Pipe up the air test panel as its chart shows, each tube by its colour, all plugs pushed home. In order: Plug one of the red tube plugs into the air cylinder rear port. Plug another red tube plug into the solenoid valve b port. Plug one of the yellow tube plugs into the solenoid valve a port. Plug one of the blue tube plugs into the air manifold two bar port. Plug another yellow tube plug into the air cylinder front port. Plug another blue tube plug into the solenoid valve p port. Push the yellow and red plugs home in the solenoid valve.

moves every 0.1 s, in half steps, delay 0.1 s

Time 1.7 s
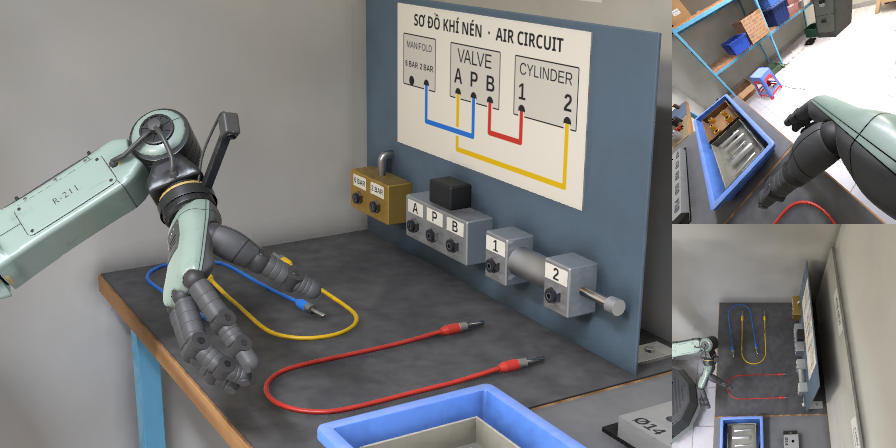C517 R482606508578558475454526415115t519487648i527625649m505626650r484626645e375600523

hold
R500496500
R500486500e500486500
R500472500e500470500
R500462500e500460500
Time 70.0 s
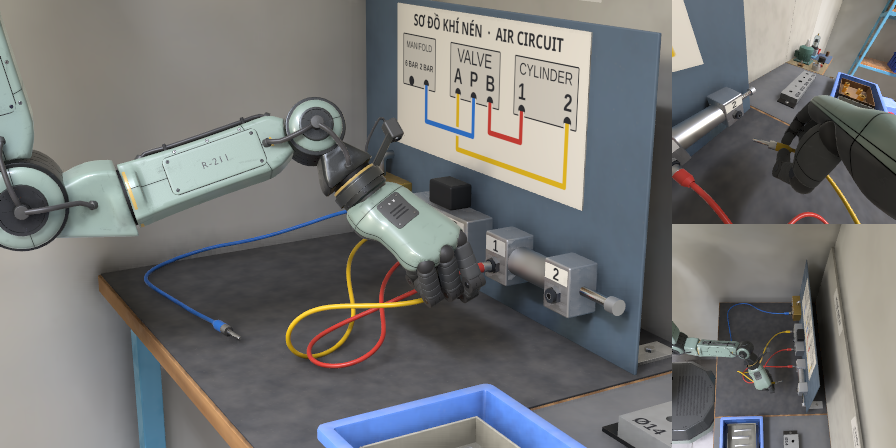C517 R535617552535591524556501417000t523541628i525567631m508554576r487552568e412580540

R546520506498522500500
R535520514498516500500
R519512511498508500500
hold
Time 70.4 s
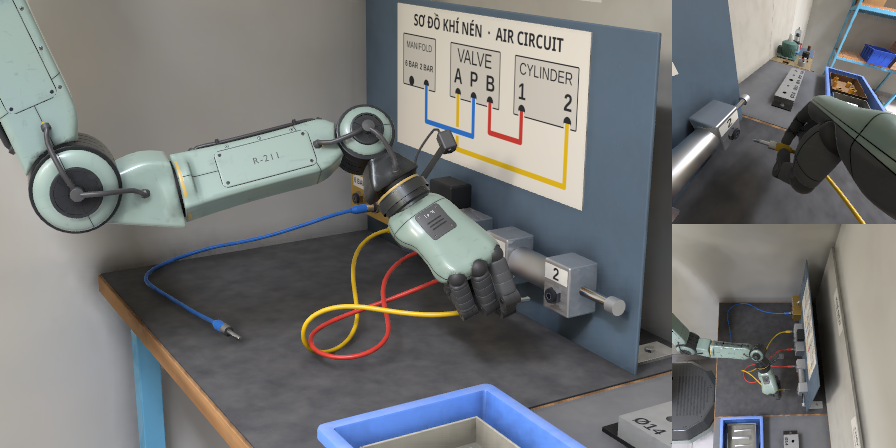C517 R546622551538591517541500409000t523542628i525567631m508554576r487552568e425576544

Rt501509496i501492496
R498498498500500500500t501506498i501494498r500500499
Rt501505498i501495498
hold
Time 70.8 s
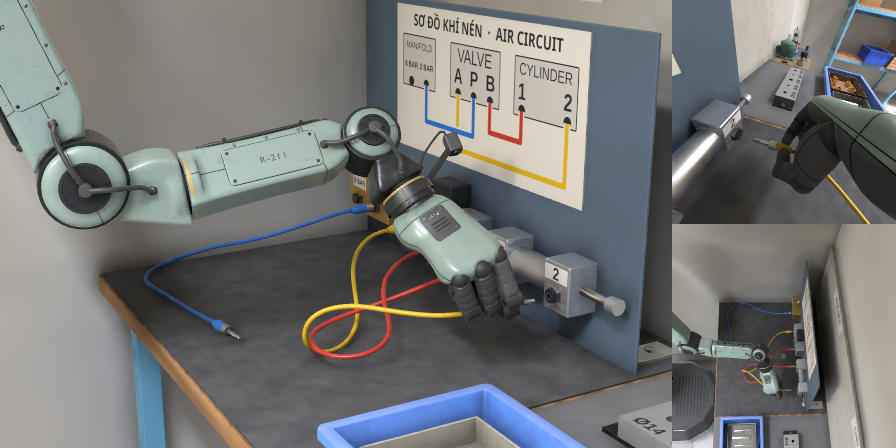C517 R547622551538591516540500408000t523541628i524568631m508554576r487552568e426576545

hold
Rt500505498
hold
hold
R510502506500498498500
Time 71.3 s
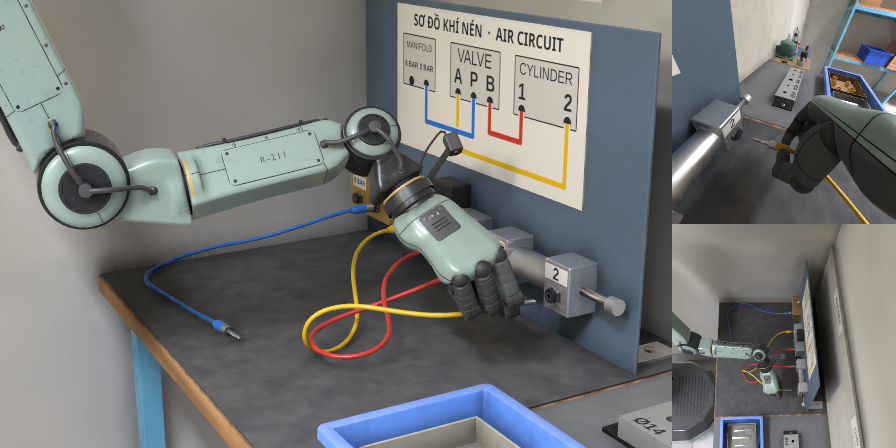C517 R547622551538591516540500408000t523541629i524568632m508554576r487552567e426576544

R517502513502498496500
R519502511
R516502509502498498500
R514498507
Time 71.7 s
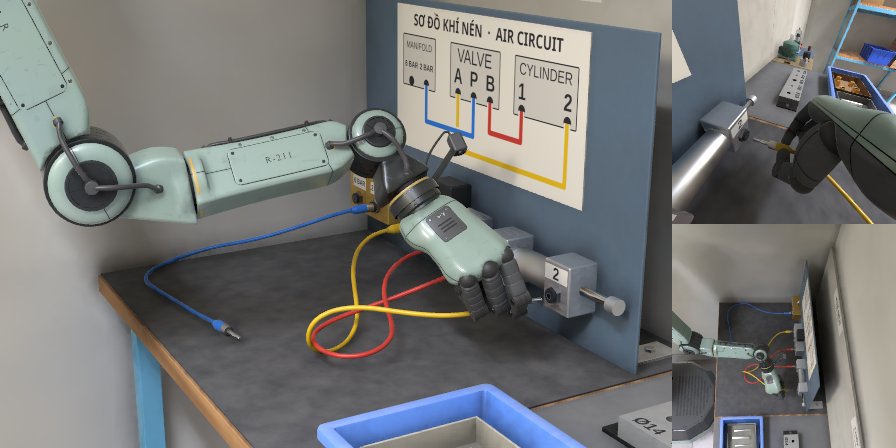C517 R550623553539590518541500409000t523541628i524568632m508554576r487552567e428575545

R512498505
R512498505
R512500507
hold
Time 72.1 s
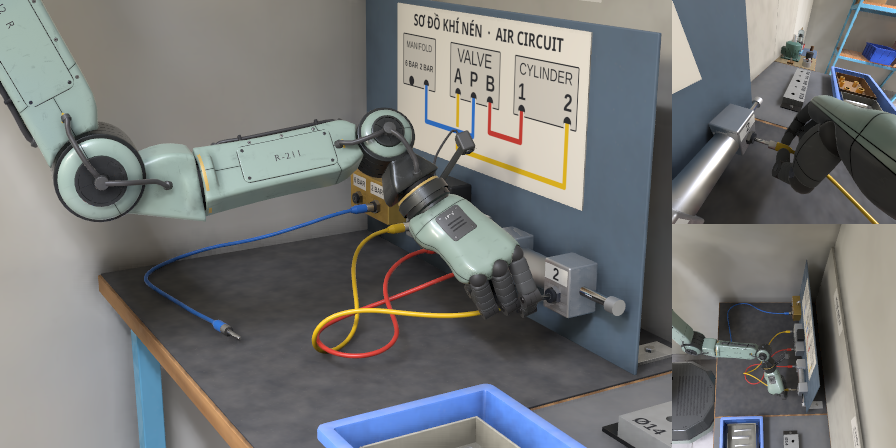C517 R552622555540590518542500409000t523541628i524568632m508554576r487552567e431574546

hold
hold
hold
hold
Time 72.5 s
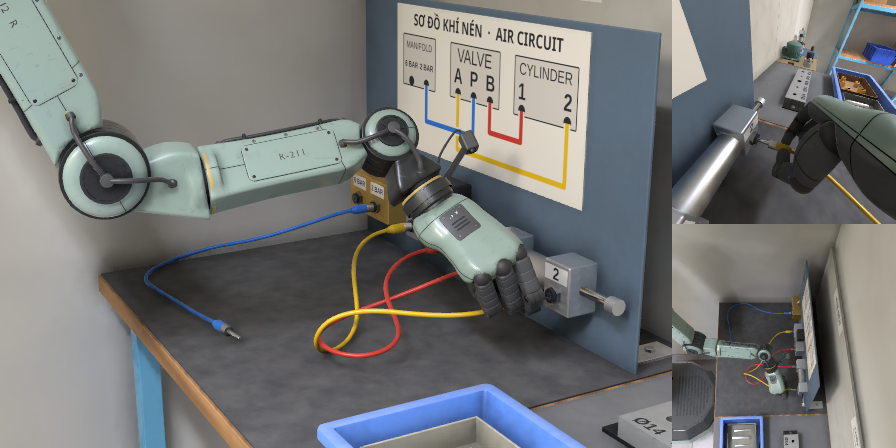C517 R553622555540590518542500409000t523541628i524568632m508554576r487552567e432574546

hold
R506500504t500506498i501493496m500500501r500499501
R512498507t500509496i502490494
R512496509t501512495i503488493
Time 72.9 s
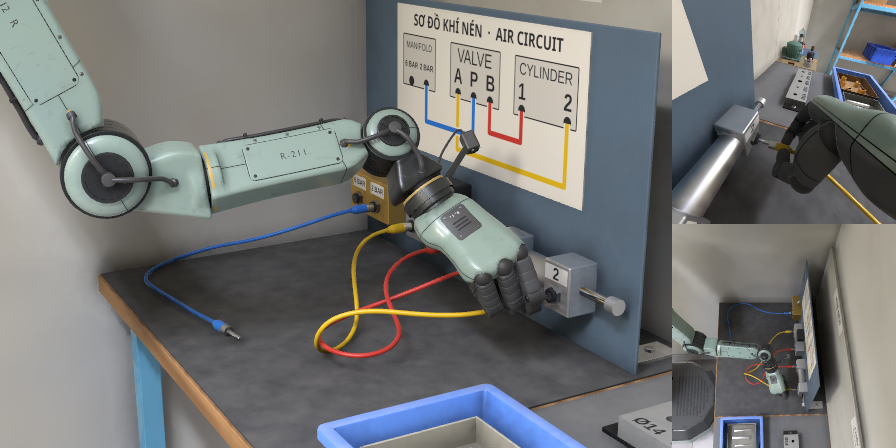C517 R554622556540590518541500409000t523541628i524568631m508554576r487552567e432573547

R513498513t502514493i503486491
R515498515t503516492i503483490
R515496517t503519490i502481487m500500499
R511496517t504521489i503478485
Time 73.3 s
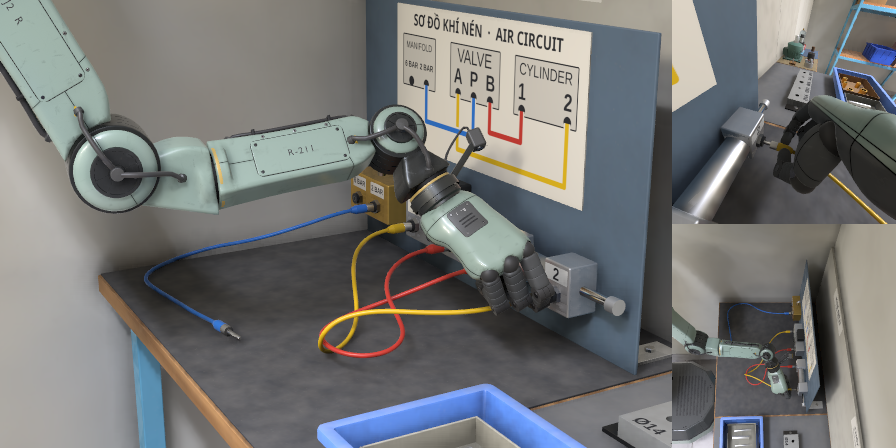C517 R556622557540590518541500409000t521542628i525568631m508554577r487551568e435572548

R511494517t505523487i505476483
R511494517t506524486i506475482
R513494515t506523486
R515496513
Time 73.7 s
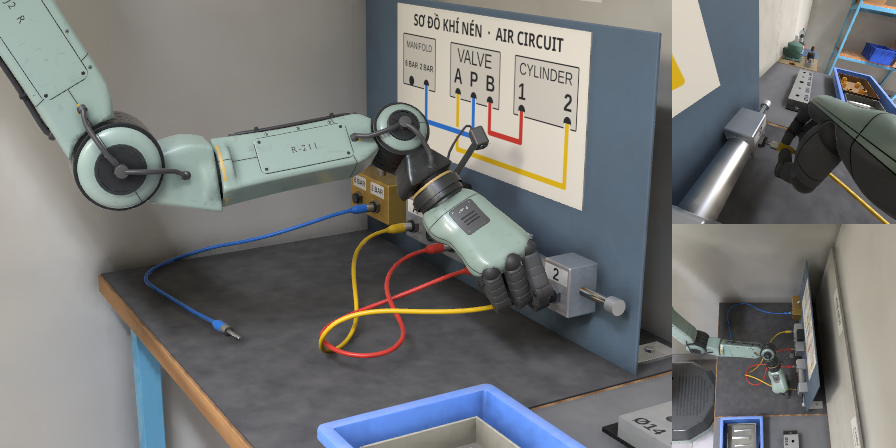C517 R556622557540590518541500409000t520543628i524568632m508554576r487551568e436572548

R515498513
R515500515
R515500517
R517498521
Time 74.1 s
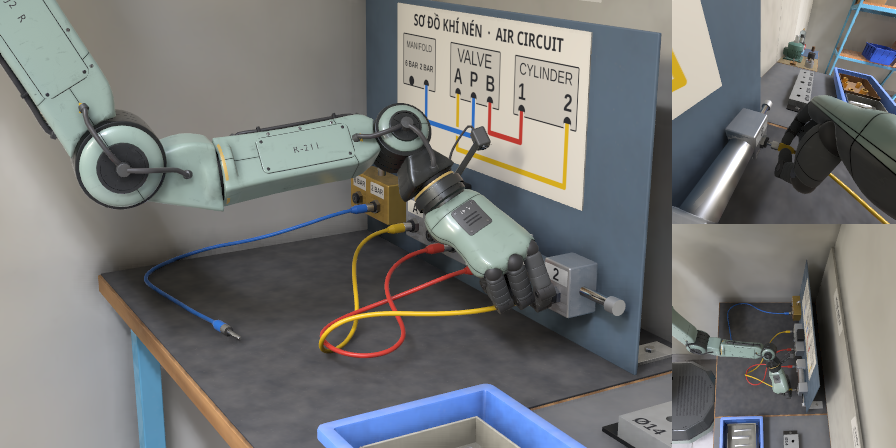C517 R557622558540590518541500409000t520543628i524568632m508554576r487551568e436571548

R521494523
R523492521
R523492519
R519494517
